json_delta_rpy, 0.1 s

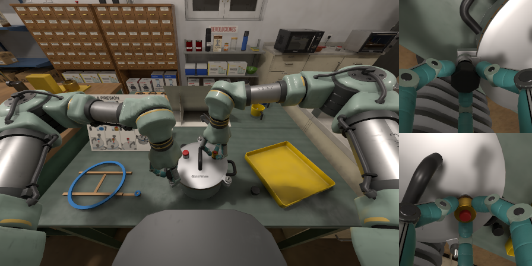R 446 -61 161, 0 1 -100, 5 -100 -1, 19, tips 0 -18 146, 15 8 146, -16 9 146. L 352 98 168, 0 0 -100, 92 -40 0, 30, tips 0 22 146, 20 -11 146, -20 -12 146. Base. Head 0 42. Camera 112 0 577, 74 0 -68, 0 -100 0

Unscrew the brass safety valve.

{"right": {"position": {"x": -0.1, "y": 0.3, "z": 0.0}, "rotation": {"roll": 0.2, "pitch": -0.3, "yaw": 11.5}, "grip": 0.03}, "left": {"rotation": {"roll": -0.4, "pitch": -0.2, "yaw": 11.5}, "grip": 0.10}}
